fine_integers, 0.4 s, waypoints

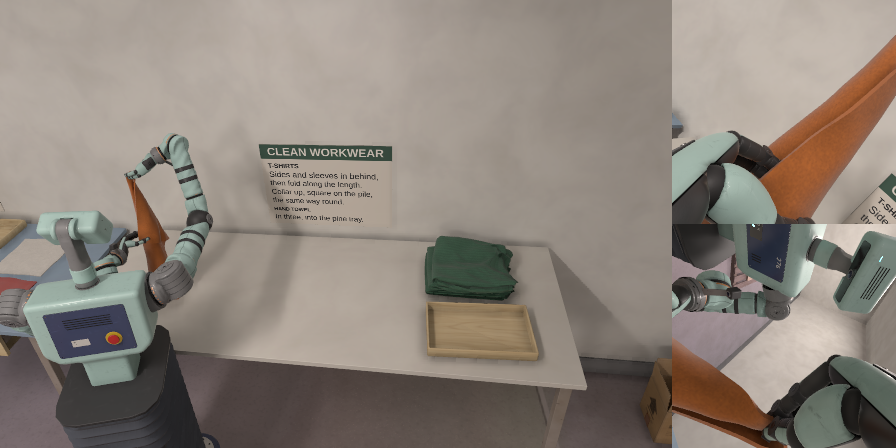R 474 -79 600, 38 82 -43, -91 42 0, 0, tips 13 35 105, 18 41 105, 3 41 106. L 439 -77 359, 41 -91 0, -91 -41 0, 30, tips 13 -18 104, 18 -60 105, 4 -60 105. Base. Camera -1296 -610 1449, 83 -9 -55, -15 -99 -6
47367,-7920,60025,-11250,17591,7141,0,1290,3474,10472,1797,4066,10498,324,4058,10585,43939,-7709,35942,15152,-9779,15193,2983,1275,-1770,10441,1770,-6006,10516,377,-6019,10505,0,0,0

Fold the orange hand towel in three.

47357,-7929,60039,-11272,17586,7136,0,1960,7537,7676,1366,1404,8778,448,2592,9625,43934,-7717,35944,15152,-9781,15194,1749,1282,-2364,10444,1769,-5244,10520,379,-5236,10511,-5,-6,2
